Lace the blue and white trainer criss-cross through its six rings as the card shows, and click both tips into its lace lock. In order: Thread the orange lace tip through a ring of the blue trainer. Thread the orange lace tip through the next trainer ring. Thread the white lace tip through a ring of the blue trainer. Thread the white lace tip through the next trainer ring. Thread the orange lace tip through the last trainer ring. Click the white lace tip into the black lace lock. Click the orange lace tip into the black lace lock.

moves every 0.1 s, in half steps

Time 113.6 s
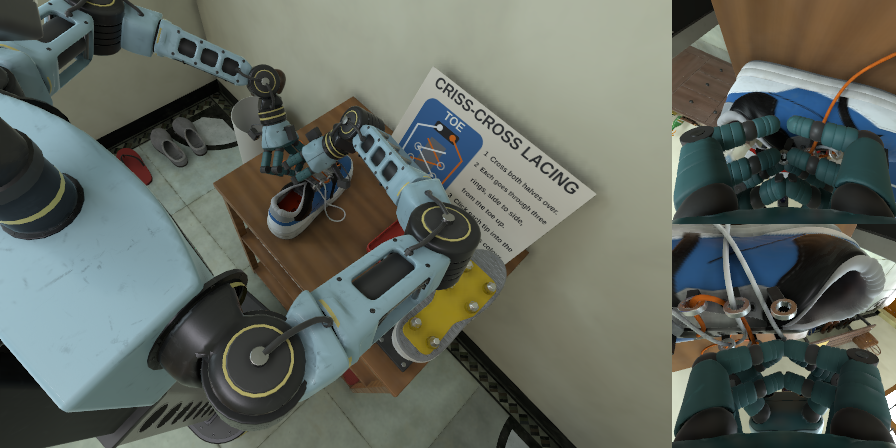C564 R492675368441580507441463428000t519495609i519506609m481505609r481494609e544606294 L490681366529574439558537573005t519510609i519489609m481489609r481511609e405607395

Lt500495500i500505500m500505500r500495500
Lt500495500i500505500m500505500r500500499
Lt500500499i500500499m500501499r500499499
Lt500500499i500501498m500502498r500497498
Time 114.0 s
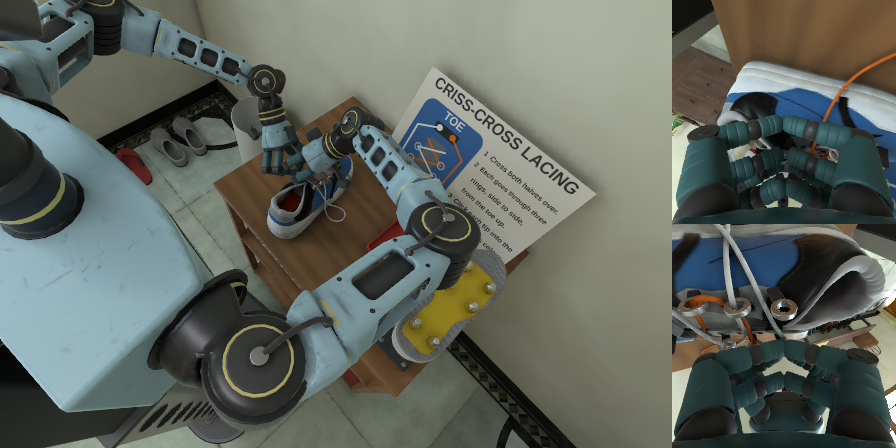C564 R492675368441580507441463428000t519495609i519506609m481505609r481494609e544606294 L490681366529574439558537573000t519506609i519492609m481492610r481510610e405607395

Lr500496498
Lt500499499i500503498m500503497r500495497
Lt500498498i500504497m500504496r500495496
Lm500504497
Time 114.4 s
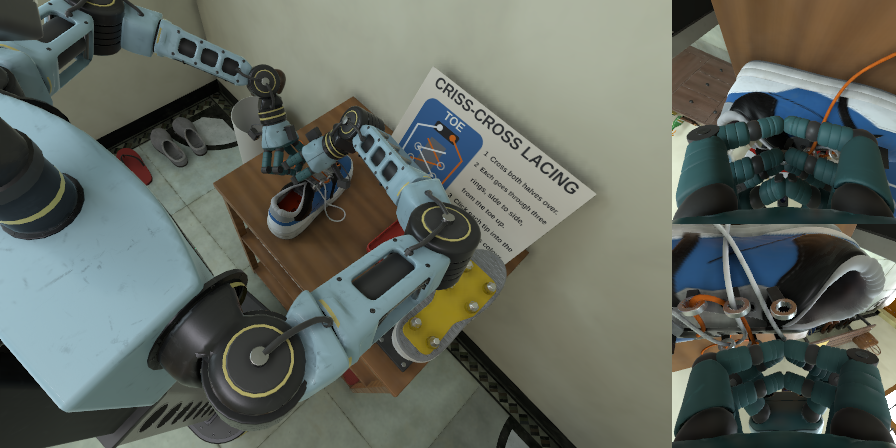C564 R492675368441580507441463428000t519495609i519506609m481505609r481494609e544606294 L490681366529574439558537573000t519506608i519493608m481492608r481509609e405607395

Rt500503498i500494496m500495497r500505497 Lt500499500i500501500m500502499r500497499
Rt500501500i500498499m500498499r500502499 Lr500498499
Rt500499500i500501500m500501500r500499500
Rt500497500i500504500m500503500r500497500
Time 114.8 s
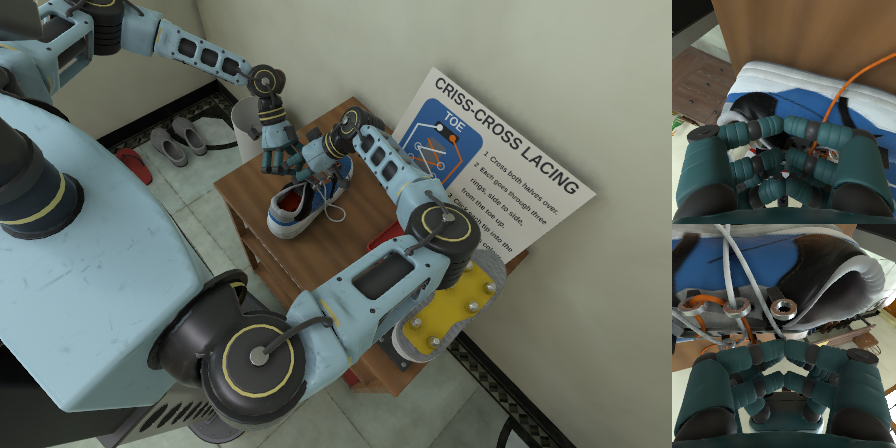C564 R492675368441580507441463428000t519494609i519506609m481506609r481493609e544606294 L490681366529574439558537573000t519506609i519493609m481492609r481509609e405607395

Rt500494500i500506500m500505499r500495499 Lt500500499i500501499
Rt500491500i500508500m500508499r500493499
Rt500493500m500507500r500494500
hold
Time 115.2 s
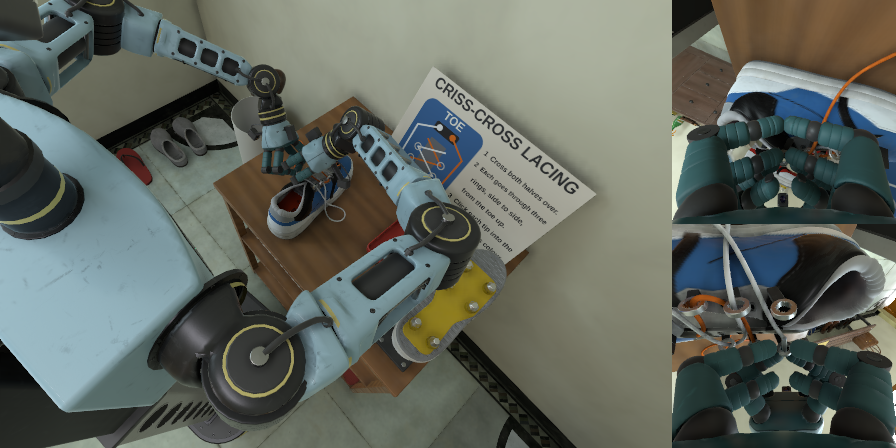C564 R492675368441580507441463428012t519486609i519514609m481514609r481487609e544606294 L490681366529574439558537573000t519507608i519493608m481492609r481509609e405607395

Lt500499500
Rr500499500
Rr500499500
hold
L497500500
L491500505
R500496497 L482498513
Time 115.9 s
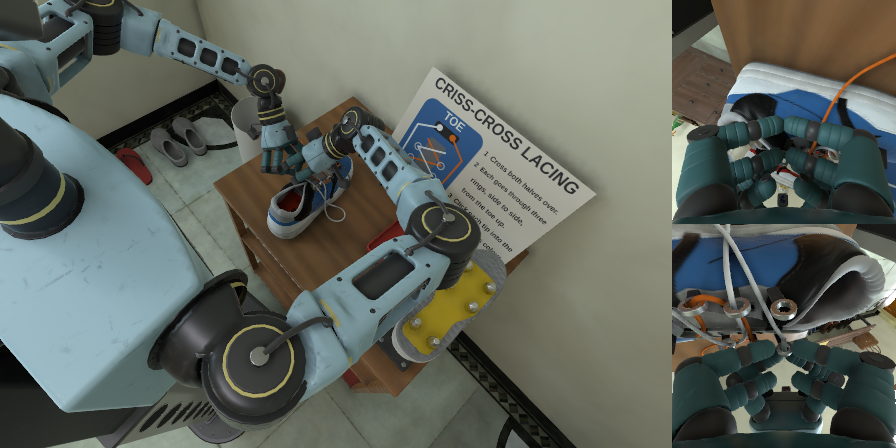C564 R492675368441580507441463428013t519485609i519515609m481515609r481485609e544606294 L489681367529574439558537573000t519507609i519493608m481492609r481509609e404607395

R504486499 L470496521
R510474502 L462494526
R517460504 L454482533512502505500
R525450501 L451468538528504510500
